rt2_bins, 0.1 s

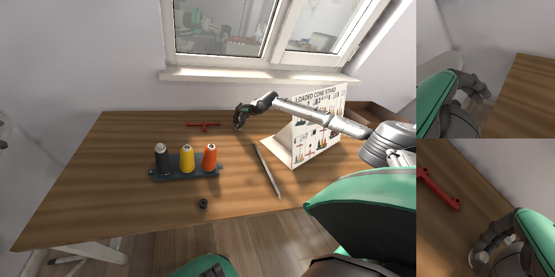R 577 -469 42, 1 0 -100, 99 -13 1, 10, tips 16 33 124, 23 56 124, 6 59 125, -10 42 58, -21 40 53. L 522 223 257, 21 -43 -88, -91 -41 -1, 58, tips 15 -10 125, 24 -83 126, 6 -83 126, -10 -40 66, -22 -40 59. Base. Head -28 34. Camera 165 -41 474, 61 -38 -69, -45 -89 9

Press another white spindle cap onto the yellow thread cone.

0 123 144 137 128 128 128 255 128 128 128 128 128 128 128 128 128 128 128 128 128 128 128 128 128 128 128 128 128 100 128 128 128 128 128 128 128 128 128 128 128 128 128 128 128 128 128 128 128 128
